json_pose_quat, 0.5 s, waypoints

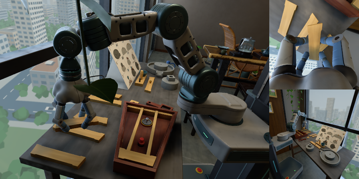R 672 112 112, 1 0 -100, 43 90 0, 56, tips 0 -37 157, 39 0 157, 0 38 157, -38 0 157. Base. Camera 540 571 482, -11 -88 -46, -99 8 10
{"arm": {"position": [0.672, 0.112, 0.112], "rotation": [0.004, 0.223, 0.975, 0.001], "gripper": 0.056, "thumb": [0.000, -0.037, 0.157], "index": [0.039, 0.000, 0.157], "middle": [0.000, 0.038, 0.157], "ring": [-0.038, 0.000, 0.157]}, "base": [0.000, 0.000, 0.000]}

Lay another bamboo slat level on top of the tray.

{"arm": {"position": [0.566, 0.131, 0.112], "rotation": [-0.001, -0.313, 0.950, -0.001], "gripper": 0.041, "thumb": [0.000, -0.029, 0.155], "index": [0.028, 0.000, 0.154], "middle": [0.000, 0.026, 0.154], "ring": [-0.028, 0.000, 0.154]}}
